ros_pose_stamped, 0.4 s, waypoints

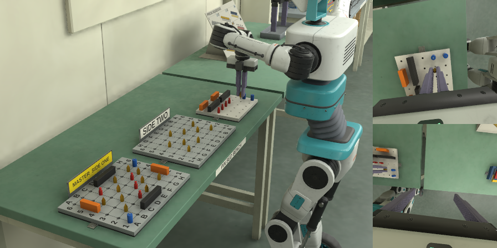R 360 -423 279, 0 0 -100, 0 -100 0, 128. L 395 -84 41, 0 0 -100, -100 -5 0, 10. Base. Camera -422 1834 856, 45 -79 -42, -87 -50 -1
right_pose: {position: {x: 0.3598, y: -0.4229, z: 0.2786}, orientation: {x: -1.000, y: 0.001, z: 0.000, w: 0.000}}
right_gripper: {position: 0.1280}
left_pose: {position: {x: 0.3954, y: -0.0836, z: 0.0408}, orientation: {x: -0.726, y: 0.688, z: -0.001, w: 0.001}}
left_gripper: {position: 0.0105}
base: {forward: 0.0000, left: 0.0000, turn_left: 0.000}

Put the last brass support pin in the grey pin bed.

right_pose: {position: {x: 0.3590, y: -0.4224, z: 0.2783}, orientation: {x: -1.000, y: 0.001, z: 0.000, w: 0.000}}
left_pose: {position: {x: 0.4067, y: -0.0172, z: 0.0712}, orientation: {x: -0.726, y: 0.687, z: 0.001, w: -0.001}}
left_gripper: {position: 0.0004}
base: {forward: 0.0002, left: 0.0000, turn_left: 0.000}
